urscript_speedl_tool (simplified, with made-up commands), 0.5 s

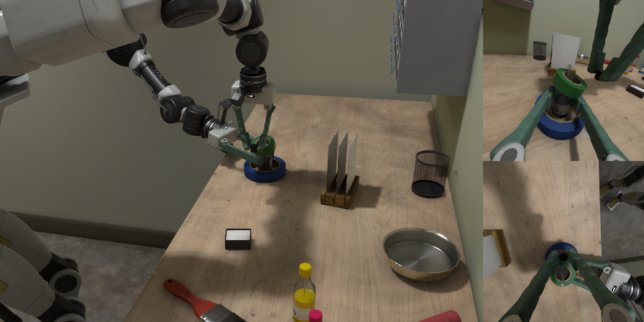R 15 556 1164, -1 100 1, -97 -1 26, 18. L 40 620 1222, 77 19 -61, -62 0 -78, 34. Camera 670, -1 46 89, 100 3 0

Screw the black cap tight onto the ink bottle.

right: speedl(in_tool([-0.105, -0.024, -0.064, 0.01, 0.03, -0.50]), a=5)
right: rq_move(225)
left: speedl(in_tool([0.000, 0.000, 0.000, 0.00, 0.00, 0.00]), a=5)
left: rq_move(197)
